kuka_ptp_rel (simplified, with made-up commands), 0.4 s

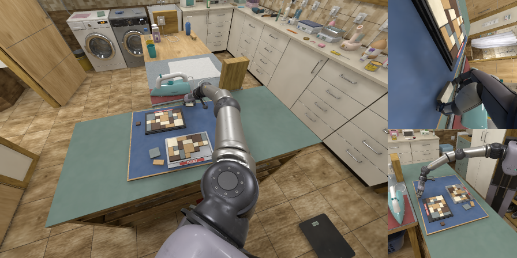R joints 75 70 68 34 165 42 70, 486 -612 24, 22 -35 -91, 84 54 0, 32, tips 12 8 105, 13 69 105, 5 37 62, -8 34 55. Torso joints 827. Base. Head -57 52. Camera 91 -65 633, 34 -51 -79, -84 -55 0

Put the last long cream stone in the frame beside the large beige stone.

PTP_REL {A1 4.48, A2 3.15, A3 -1.35, A4 4.93, A5 -4.06, A6 0.27, A7 1.50}
GRIP(15.7)
SET_thumb({thumb_x 0.0, thumb_y 6.5, thumb_z -0.9})
SET_index({index_x 0.2, index_y -5.8, index_z -0.5})
SET_middle({middle_x 0.0, middle_y 0.1, middle_z -3.6})
SET_ring({ring_x 0.0, ring_y 0.0, ring_z -2.5})
